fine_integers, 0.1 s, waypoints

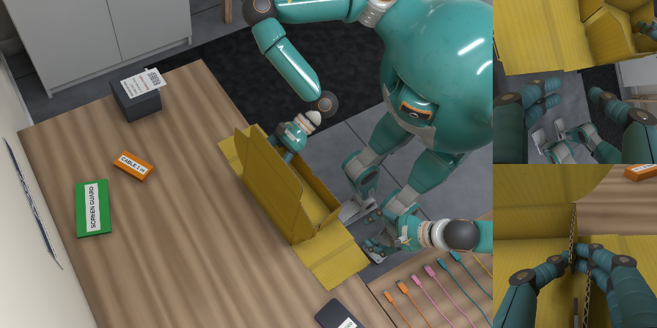R 549 -119 34, 84 -2 -55, -3 -100 -2, 0, tips 0 -10 145, 12 5 144, -12 4 146. L 444 194 31, 31 -66 -68, -34 -75 58, 34, tips 0 26 145, 12 -25 147, -12 -25 146. Base. Camera 1042 440 1199, -33 -43 -84, -81 59 2
54879,-11950,3439,-27630,536,-14932,0,0,-965,14490,1151,465,14402,-1152,380,14573,44431,19423,3063,23684,-2739,5501,3396,0,2586,14535,1151,-2509,14651,-1152,-2530,14629,0,0,0

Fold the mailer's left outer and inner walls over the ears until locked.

54737,-12141,2343,-27688,508,-15136,0,0,1688,12888,1152,-1509,13403,-1152,-1526,13470,44703,19283,-90,23622,-2992,5219,3402,0,2477,14522,1151,-2511,14657,-1152,-2522,14635,-60,-11,-1
